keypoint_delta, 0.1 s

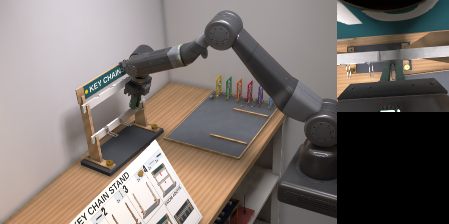R -207 941 1664, -24 96 16, 57 0 82, 13. Base. Camera 1107, -4 51 86, 100 8 0

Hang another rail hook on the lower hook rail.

R502500500507500512492500490
